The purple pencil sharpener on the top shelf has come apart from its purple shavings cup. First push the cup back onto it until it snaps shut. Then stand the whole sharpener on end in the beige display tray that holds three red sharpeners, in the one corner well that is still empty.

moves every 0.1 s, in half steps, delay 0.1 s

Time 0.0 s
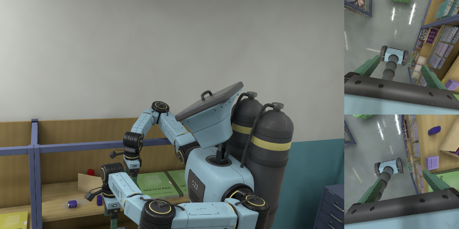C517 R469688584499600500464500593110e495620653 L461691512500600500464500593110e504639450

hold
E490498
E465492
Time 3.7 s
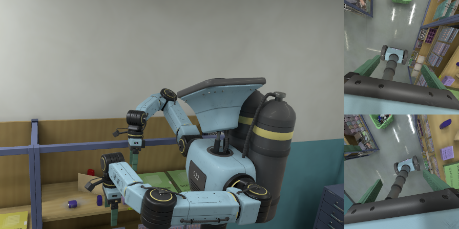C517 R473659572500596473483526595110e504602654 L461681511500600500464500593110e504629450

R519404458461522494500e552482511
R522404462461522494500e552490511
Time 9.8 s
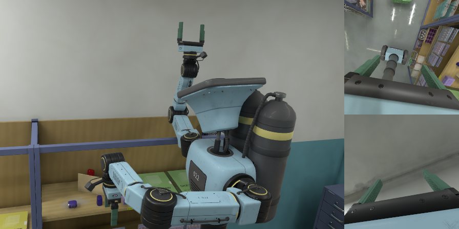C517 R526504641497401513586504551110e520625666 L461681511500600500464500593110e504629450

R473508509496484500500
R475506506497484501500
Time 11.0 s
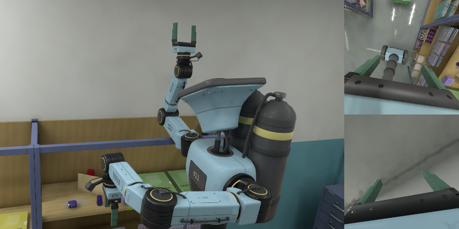C517 R517506643494401516573506568110e507628663 L461681512500600500464500593110e504629450

R460500482499470502500e468500483
R459500475499468502500e454498476
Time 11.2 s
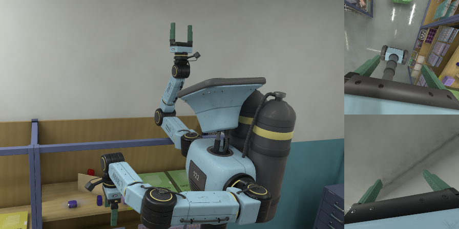C517 R513506642492401515566506575110e503628661 L461681512500600500464500593110e504629450

R454498469499464502494e440498467
R449496465498462503500
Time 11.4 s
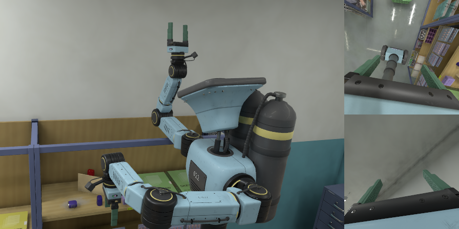C517 R509506640491401514557507582110e498628659 L461681512500600500464500593110e504629450

R448496463494464506491
R448496463490472505500
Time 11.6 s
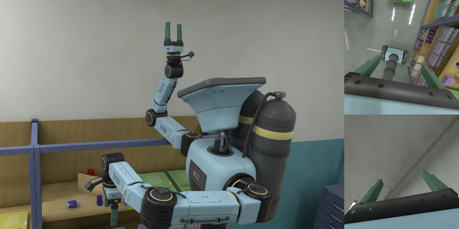C517 R503505636490401514544508589104e491628654 L461681512500600500464500593110e504629450

R452494468485480505493
R456496472481484504500
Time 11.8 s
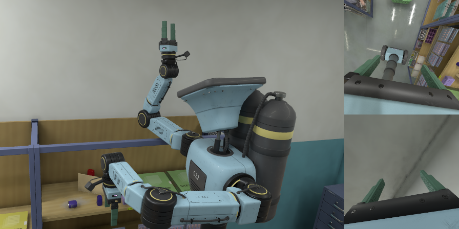C517 R497505632491402516534512593096e481627646 L461681512500600500464500593110e504629450

R458498473480488502493
R459502472478490501500
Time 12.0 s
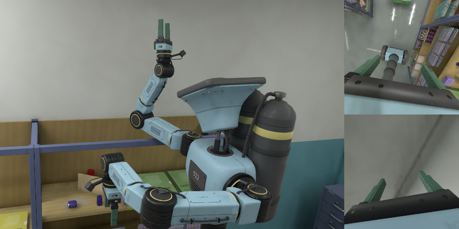C517 R492504629491403523527519594089e473626637 L461681511500600500464500593110e504629450

R459506472478492498492e455492417
R455510470477492495500e463496423
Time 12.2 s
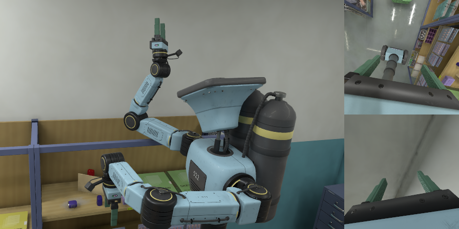C517 R488504626490405530524527593082e467625627 L461681512500600500464500593110e504629450

R453514470475492491493e467496420
R450520466474492489500e471498418
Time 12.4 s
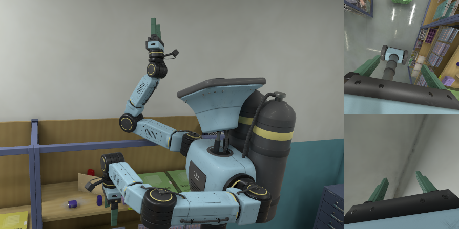C517 R483506622488408537521534591074e463624619 L461681511500600500464500593110e504629450

R449524461476492485500e478498422
R446530454478490482500e482502423
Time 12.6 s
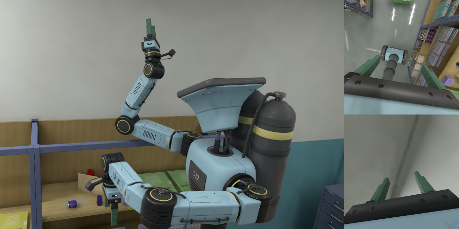C517 R478508619483413546520542588067e460624610 L461681512500600500464500593110e504629450

R447532448479490480500e487500426
R453530447483490482500
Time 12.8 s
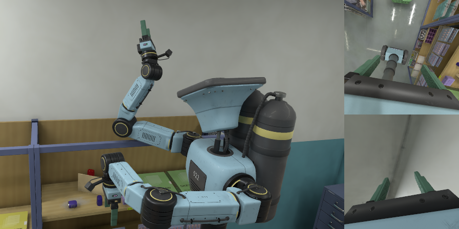C517 R472511614476418552520548585067e458624602 L461681511500600500464500593110e504629450

R464526452488490485500
R480516471494494491500
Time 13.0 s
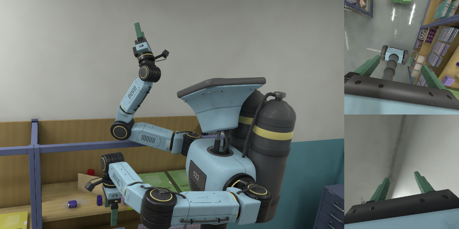C517 R466514608468424556520552583067e457624595 L461681511500600500464500593110e504629450

hold
hold
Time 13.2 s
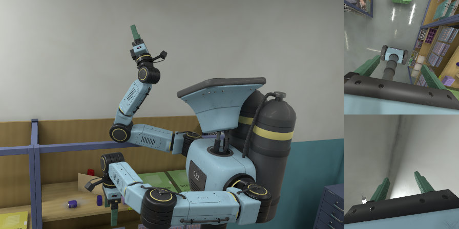C517 R464516604464426557520554582067e456624590 L461681511500600500464500593110e504629450

hold
hold
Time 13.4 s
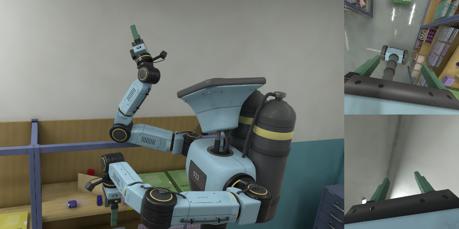C517 R464516605464427557520554582067e456624590 L461681512500600500464500593110e504629450

R499500497
R493522489493496496500
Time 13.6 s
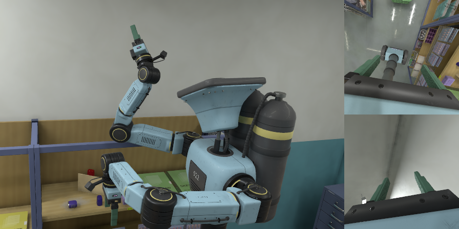C517 R464516605464427557520554582067e456624590 L461681512500600500464500593110e504629450

R483564471483488489500
R473592457477480483500e497546444
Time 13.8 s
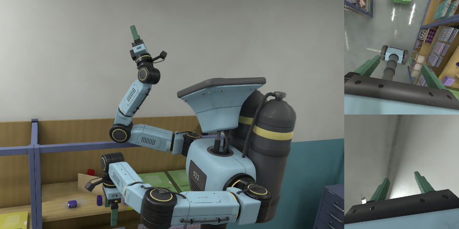C517 R463518604462428558520555581067e456625589 L461681512500600500464500593110e504629450

R464600456474478481500e502546444
R457600466472478480500
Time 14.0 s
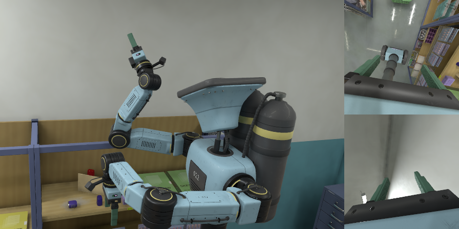C517 R461528599454435561517561578067e456630583 L461681512500600500464500593110e504629450

R455600474473478479500
R451600476475480480500
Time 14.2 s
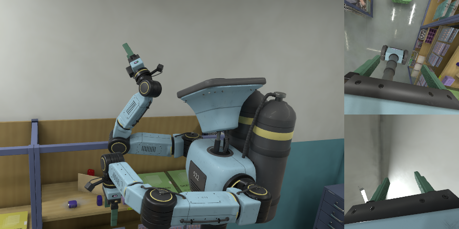C517 R456539595445445563516567573067e456636577 L461681511500600500464500593110e504629450

R447600476475480480500e513558464
R444600477473480479500e515556469
